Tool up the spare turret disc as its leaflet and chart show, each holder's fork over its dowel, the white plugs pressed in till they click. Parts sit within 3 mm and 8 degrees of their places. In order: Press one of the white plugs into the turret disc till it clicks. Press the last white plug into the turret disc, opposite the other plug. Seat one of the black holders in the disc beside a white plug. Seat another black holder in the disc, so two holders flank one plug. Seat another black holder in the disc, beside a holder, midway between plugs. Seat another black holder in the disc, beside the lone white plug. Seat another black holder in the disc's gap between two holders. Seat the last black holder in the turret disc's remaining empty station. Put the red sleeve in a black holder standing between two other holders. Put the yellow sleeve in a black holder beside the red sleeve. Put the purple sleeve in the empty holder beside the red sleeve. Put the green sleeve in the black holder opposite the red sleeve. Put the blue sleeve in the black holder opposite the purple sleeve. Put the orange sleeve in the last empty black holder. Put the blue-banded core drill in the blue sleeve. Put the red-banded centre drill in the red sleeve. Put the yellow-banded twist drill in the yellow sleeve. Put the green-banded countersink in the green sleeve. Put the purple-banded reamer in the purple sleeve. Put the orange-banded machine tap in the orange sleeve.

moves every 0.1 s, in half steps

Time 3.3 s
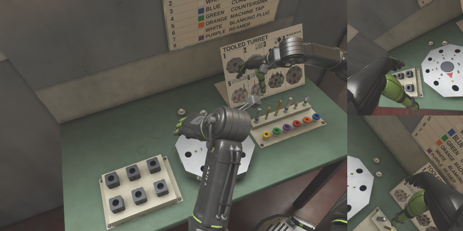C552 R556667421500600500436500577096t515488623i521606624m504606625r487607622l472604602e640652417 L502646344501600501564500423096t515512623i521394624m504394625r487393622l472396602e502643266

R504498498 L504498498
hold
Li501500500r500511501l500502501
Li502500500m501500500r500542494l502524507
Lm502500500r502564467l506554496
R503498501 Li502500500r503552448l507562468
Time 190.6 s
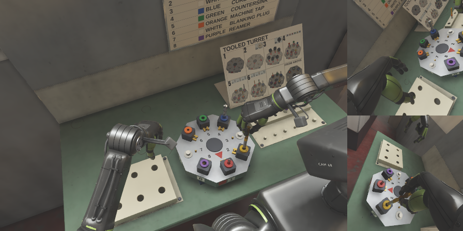C552 R545673369491600501400491504004t515536624i524555626m506556625r490541559l479540554e645635393 L466663352501600501483501401058t515490625i524417626m506417625r490460566l479460559e442645262

R504500498
R504502500
R504506500
R504510498e502500499
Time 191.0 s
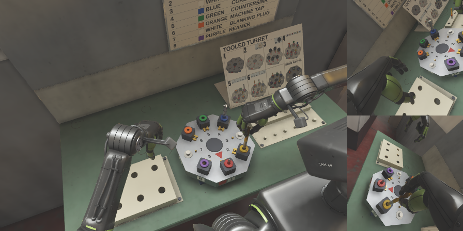C552 R545675370491600501400491504004t515536624i524555626m506556625r490541559l479540554e646636393 L466663352501600501483501401058t515490625i524417626m506417625r490460566l479460559e442645262

R503512496
R504512498
R504510498
R504506498
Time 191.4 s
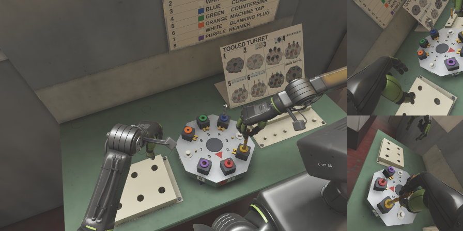C552 R545677369491600501400491504004t515536624i524555626m506556625r490541559l479540554e646636393 L466662352501600501483501401058t515490625i524417626m506417625r490460566l479460559e442645262

hold
Rt499505499
hold
hold
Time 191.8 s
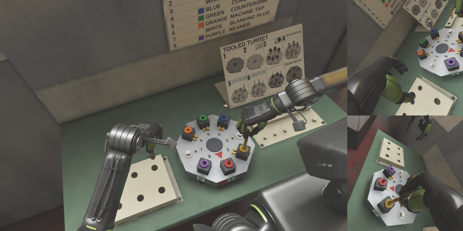C552 R545678369491600500400491504004t514536624i524555626m506556625r490541559l479540554e646637393 L466662352501600501483501401058t515490625i524417626m506417625r490460566l479460559e442645262

R504504498
R504512498
R504520498
R504524498
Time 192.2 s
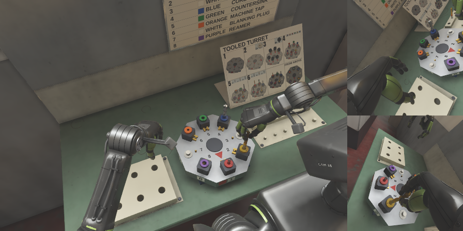C552 R545681369491600501400491504004t514536625i524555626m506556625r490541559l479540554e646638394 L466663352501600501483501401058t515490625i524417626m506417625r490460566l479460559e442645262

R504526498
R504522498
R503516496
R502508499
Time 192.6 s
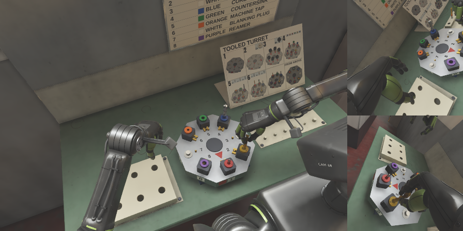C552 R545686369491600500400491504004t514536625i524555626m506556625r490541559l479540554e646642394 L466663352501600501483501401058t515490625i524417626m506417625r490460566l479460559e442645262

R502502499
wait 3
Rt501504499i500498499m500498499
Rt500501500i500499500m500499500
Rt500499500i500501500m500501500
Rt500497500i500503500m500503500
Rt500495500i500505500m500505500
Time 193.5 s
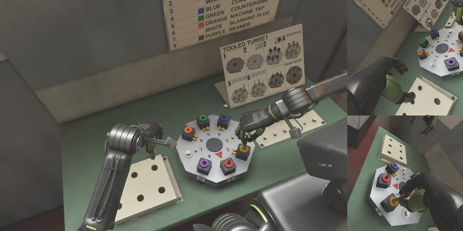C552 R545686369491600501400491504007t514535625i524556626m506557626r490541559l479540554e646642394 L466663352501600501483501401058t515490625i524417626m506417625r490460566l479460559e442645262

R504496498t500483499i501517499m500518499r500500502l500500502
R504486498t501487500i499517500m500515500r500499505
R504472498i499512500
R502454499i499504500m500502500r500499504l500500502
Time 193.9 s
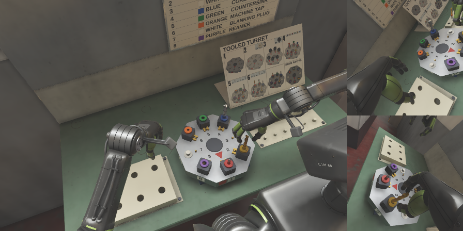C552 R545683369491600501400491504037t515521624i524573626m506573625r490540563l478540556e646640394 L466663352501600501483501401058t515490625i524417626m506417625r490460566l479460559e442645262

R503440501r500500502
R511442506r500500502l500500502e511468490
R525456515500502500500
R543476531500508500500
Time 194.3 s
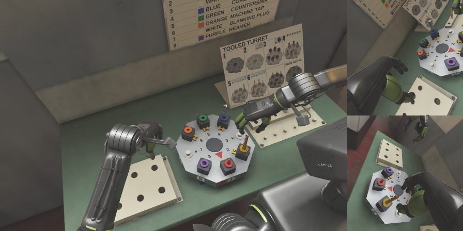C552 R547672371491600501401491505038t515520625i524573625m506573625r490540566l478540558e649634392 L466662352501600501483501401058t515490625i524417626m506417625r490460566l479460559e442644262

R561494546500514500500l501499501
R575512556500522500500
R582522561500530500500
R582526561500536500500l500499501
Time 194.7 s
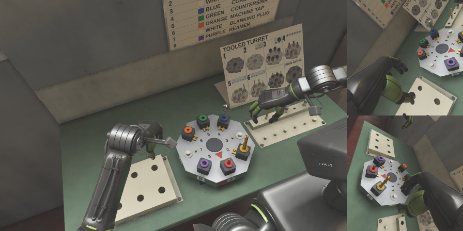C552 R562674383491600502403491521038t515520625i524573625m506573625r490540566l479539559e666640384 L467662352501600501483501401058t515490625i524417626m506417625r490460566l479460559e442645262

R582526561499538498500
R580526562499538498500e561516447
R579526560502536499500
R579526560502536499500
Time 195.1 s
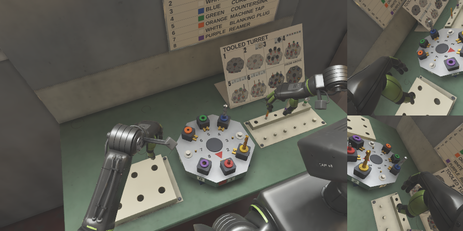C552 R580680397492600504413491548038t515520625i524573625m506573625r490540566l478539560e680644372 L466663352501600500483501401058t515490625i524417626m506417625r490460566l479460559e442645262

R582526561500538500500
R580526562500538500500
R580526562502536499500
R580526562501536497500
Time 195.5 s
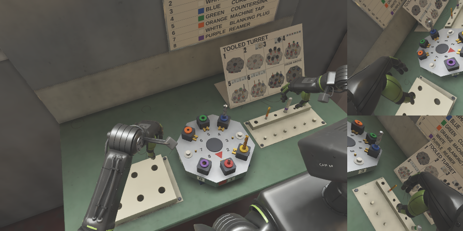C552 R597686412493600506430491571038t515520625i524573625m506573625r490540566l478539560e688648362 L467662352501600501483501401058t515490625i524417626m506417625r490460566l479460559e442645262

R579526560501538497500
R579526560502538499500
R579526560502536499500
R579530560500532500500
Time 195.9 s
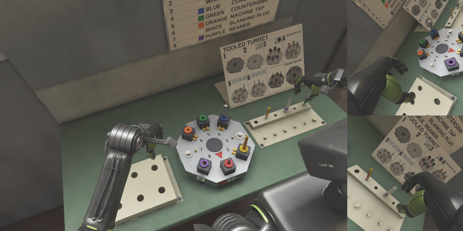C552 R615692426496600508452491588038t515520625i524573625m506573625r490540566l478539560e691650357 L467662352500600501483501401058t515490625i524417626m506417625r490460566l479460559e442645262

R573538557500526500500
R555548543502516499500
R537554527502508499500
R518554511
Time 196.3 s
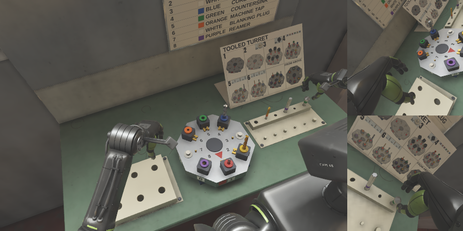C552 R627703436497600508465491593038t515520625i524573625m506573625r490540566l478539560e692651355 L467662352500600500483501401058t515490625i524417626m506417625r490460566l479460559e442645262

R504550500
R498534496
R498520496
R501508497
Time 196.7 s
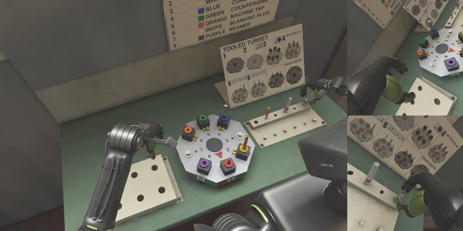C552 R628712437497600508465491593038t515520625i524573625m506573625r490540566l478539560e692652356 L467662352500600500483501401058t515490625i524417626m506417625r490460566l479460559e442645262

hold
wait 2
R499498498
R496498497
hold
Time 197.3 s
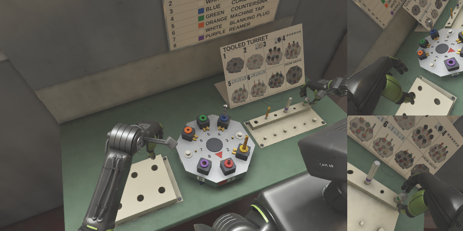C552 R628712437497600508465491593038t515520625i524573625m506573625r490540566l478539560e691652356 L467662352500600500483501401058t515490625i524417626m506417625r490460566l479460559e442645262

R498496496
hold
hold
Rt500506500i500495500m500495500
hold
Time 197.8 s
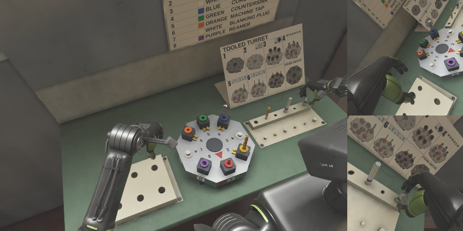C552 R627712436497600508465491593036t515521625i524572625m506572625r490540566l478539560e691652356 L467662352500600500483501401058t515490625i524417626m506417625r490460566l479460559e442645262

Rt500506500i500495500m500495500
Rt500505500i500495500m500495500
Rt500505500i500495500m500495500
Rt500505500i500495500m500495500
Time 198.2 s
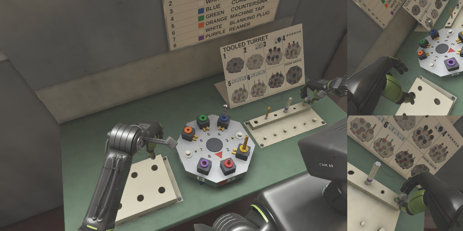C552 R627712436497600508465491593022t515529625i524565625m506565625r490540566l478539560e691652356 L467662352500600500483501401058t515490625i524417626m506417625r490460566l479460559e442645262

Rt500505500i500495500m500495500
Rt500502500i500499500m500499500
Rt500507498i499498499m500498499r500500499l501501499
Rt501511496i499496498m500496498r500500497l501500497
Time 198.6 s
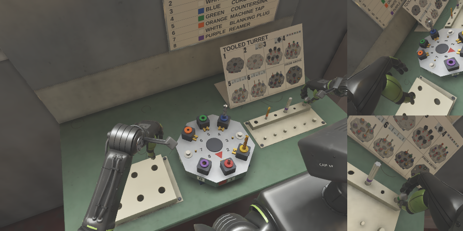C552 R627712436497600508465491593019t515530625i524564626m506564626r490540566l479539559e691652356 L467662352500600500483501401058t515490625i524417626m506417625r490460566l479460559e442645262

Rt501511496
R499486498t501511497i499494499m500494498r500500497l501500497
R499470498r500500497l501501497
R499450498
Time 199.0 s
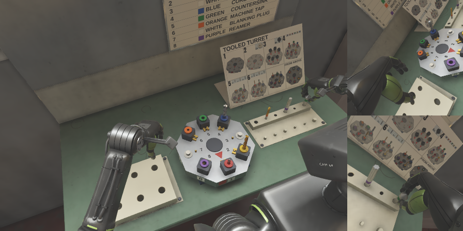C552 R627708436497600508465491593018t515531624i523563626m506563625r490540562l479540555e692652356 L467662352500600500483501401058t515490625i524417626m506417625r490460566l479460559e442645262

R499432498r500500497l500500498
R492422497r500500497l500500498
R480422494
R462426489e489486523
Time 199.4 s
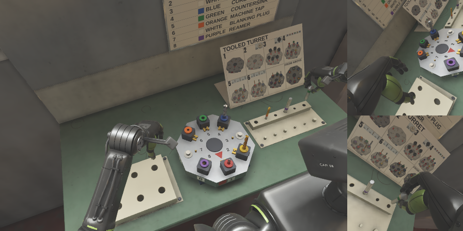C552 R624692436497600508465491593018t515531624i523563626m506563625r490540559l479540553e691651356 L467662352500600501483501401058t515490625i524417626m506417625r490460566l479460559e442645262

R448428487500502500500r500501498l500501498e480482533 Le503494496
R431432484e470480545
R417438479e460480556
R408444477e452476562
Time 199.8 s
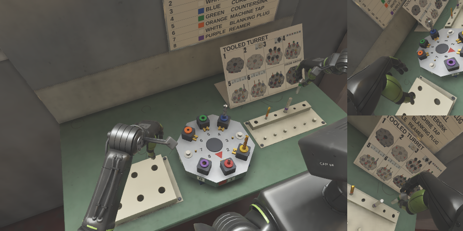C552 R608678432497600508466491594018t515531624i523563626m506563625r490540557l478541551e686646366 L467663352500600500483501401058t515490625i524417626m506417625r490460566l479460559e442644262

R402450475r500502499l500501499e446470563
R400456476
R400460476
R400464474
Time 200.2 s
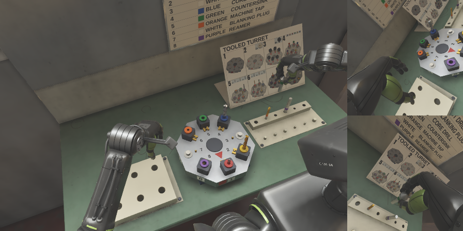C552 R586669427497600508466491594018t515531624i523563626m506563625r490542556l478542550e672640380 L467662352500600500483501401058t515490625i524417626m506417625r490460566l479460559e442644262

R400466474
R398468475e411462546
R397470473
R397472473
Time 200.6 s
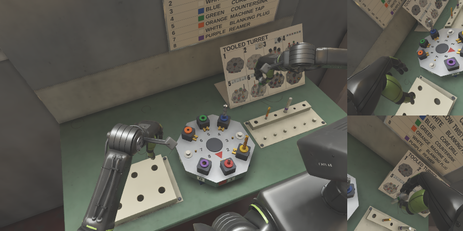C552 R563663421497600508466492594018t515531624i523563626m506563625r490542556l478542550e652632390 L466663352500600500483501401058t515490625i524417626m506417625r490460566l479460559e442644262

R398474475
R398480475
R398484475
R400490474
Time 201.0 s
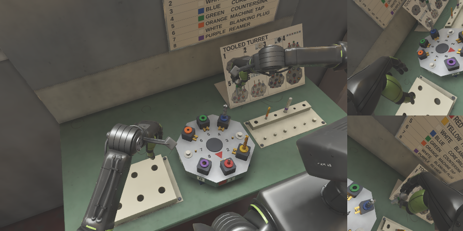C552 R539659416497600508466492594018t515531624i523563626m506563625r490542556l478542550e629626394 L466663352500600500483501401058t515490625i524417626m506417625r490460566l479460559e442644262

R401496473
R409506476
R417516479
R430528482
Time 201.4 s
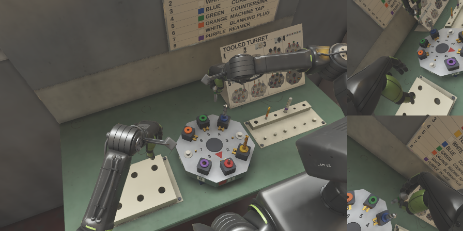C552 R519662411498600508466492594018t515531624i523563626m506563625r490542556l478542550e608625393 L466663352501600501483501401058t515490625i524417626m506417625r490460566l479460559e442644262

R444536484
R458544486
R469550490
R482554495
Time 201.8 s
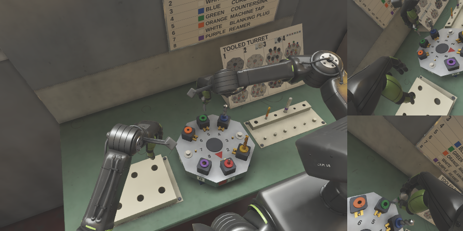C552 R509673408497600508466492594018t515531624i523563626m506563625r490542556l478542550e597630392 L466663352501600501483501401058t515490625i524417626m506417625r490460566l479460559e442644262

R494550496
R500536496501498502500
R501520497
R504508498
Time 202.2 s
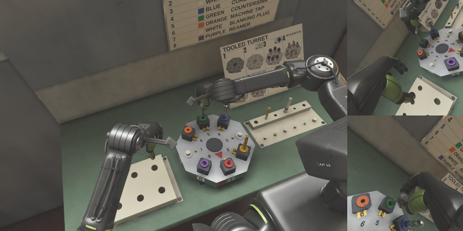C552 R508681408497600508465491593018t515531624i523563626m506563625r490542556l478542550e596634393 L466662352501600501483501401058t515490625i524417626m506417625r490460566l479460559e442644262

hold
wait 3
R504498500
R506498499
hold
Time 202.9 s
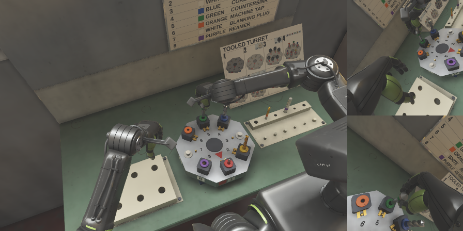C552 R509681408497600508465491593018t515531624i523563626m506563625r490542556l478542550e597634393 L466663352501600501483501401058t515490625i524417626m506417625r490460566l479460559e442644262

R504496498
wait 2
R501498497
R500502496
R500506496
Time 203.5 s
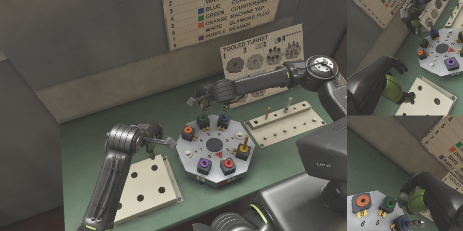C552 R509681408497600508465491593018t515531624i523563626m506563625r490542556l478542550e596634393 L466663352501600501483501401058t515490625i524417626m506417625r490460566l479460559e442644262

R503510496
R504512498
R504510498
R504508498
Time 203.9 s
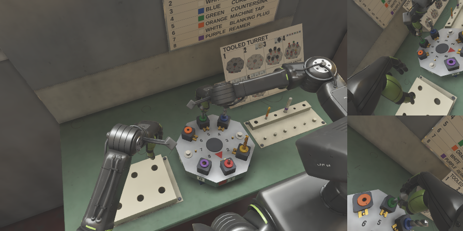C552 R508684408497600508465491593018t515531624i523563626m506563625r490542556l478542550e596636393 L466663352501600501483501401058t515490625i524417626m506417625r490460566l479460559e442644262

R504506498
hold
hold
Rt500510498i500494498r499501500
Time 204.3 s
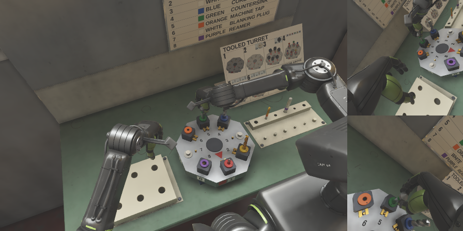C552 R508685408497600508465491593018t515531624i523563626m506563625r490542556l478542550e596636393 L466663352501600501483501401058t515490625i524417626m506417625r490460566l479460559e442644262

hold
hold
R502504499
R504512498
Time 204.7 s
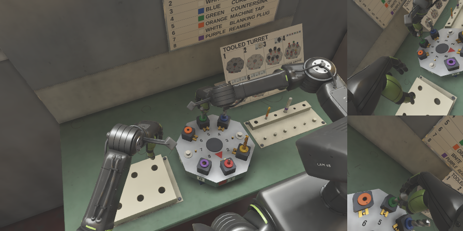C552 R508686408497600508465491593017t515530625i524562625m506563625r490543556l478542550e596637393 L466662352501600501483501401058t515490625i524417626m506417625r490460566l479460559e442644262

R504518498
R504522498
R504524498
R504522498
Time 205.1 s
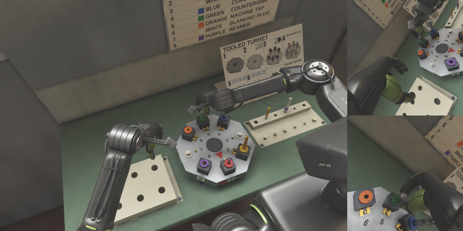C552 R509691408497600508465491593017t515530625i524562625m506563625r490543556l478542550e596639393 L466663352501600501483501401058t515490625i524417626m506417625r490460566l479460559e442644262

R504516498
R504508498
R504502498
Rt501511497
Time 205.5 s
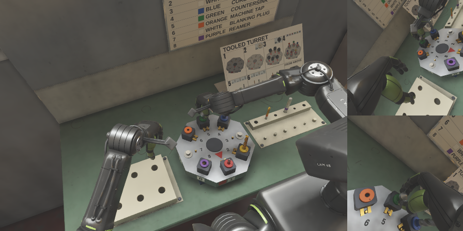C552 R509694408497600508465491593017t515530625i524562625m506563625r490543556l478542550e596641394 L466662352501600501483501401058t515490625i524417626m506417625r490460566l479460559e442644262

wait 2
Rt501505499i499498500m500497499
Rt500499500i500499500m500499500
Rt500497500i500502500m500502500
R504498498t500496500i500504500m500504500
